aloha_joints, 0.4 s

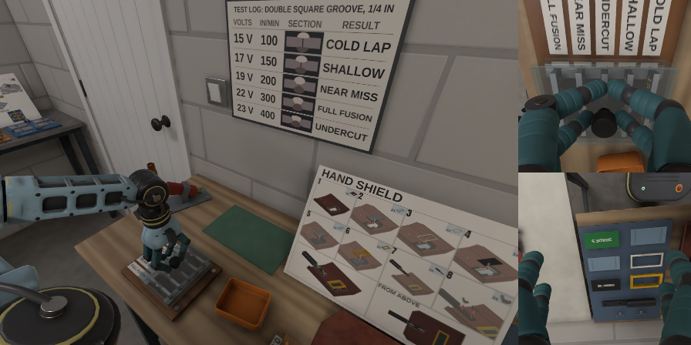R joints 45 126 -24 129 -54 94 109, 274 -386 1115, 0 0 -100, 0 100 0, 112, tips 19 -66 131, 19 66 131, -19 66 131, -19 -66 131. L joints 62 113 -83 119 -89 68 11, 285 492 882, 0 -1 -100, 100 8 0, 0, tips 19 9 128, 19 -5 126, -19 -18 130, -19 18 130. Torso joints 687. Base. Head 40 33. Camera 119 58 1408, 64 54 -55, 64 -77 0
[1.082, 1.971, -1.452, 2.079, -1.558, 1.186, 0.197, 0.00, 0.019, 0.009, 0.128, 0.019, -0.005, 0.126, -0.019, -0.018, 0.130, -0.019, 0.018, 0.130, 0.788, 2.196, -0.414, 2.258, -0.944, 1.634, 1.909, 1.00, 0.019, -0.066, 0.131, 0.019, 0.066, 0.131, -0.019, 0.066, 0.131, -0.019, -0.066, 0.131, 0.687, 0.000, 0.000, 0.000, 0.697, 0.576]

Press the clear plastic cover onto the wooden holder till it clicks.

[1.086, 1.979, -1.441, 2.087, -1.552, 1.198, 0.197, 0.16, 0.019, 0.018, 0.131, 0.019, -0.017, 0.131, -0.019, -0.016, 0.131, -0.019, 0.016, 0.131, 0.789, 2.197, -0.416, 2.258, -0.944, 1.633, 1.908, 1.00, 0.019, -0.066, 0.131, 0.019, 0.066, 0.131, -0.019, 0.066, 0.131, -0.019, -0.066, 0.131, 0.688, 0.000, 0.000, 0.000, 0.697, 0.576]
